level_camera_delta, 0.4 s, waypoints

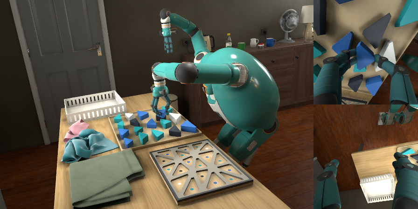R 54 268 1913, 0 100 0, 16 0 -99, 126, tips 0 -75 146, 12 74 147, -12 74 147. L -17 526 1399, 0 100 0, 84 0 54, 35, tips 0 27 145, 12 -26 147, -12 -26 147. Base. Camera 1361, -3 33 94, 100 9 0

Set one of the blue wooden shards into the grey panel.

R500500500500500500500i500500500m500500500 L540499364500480500486t500491498i500507499m500506498 B500500500
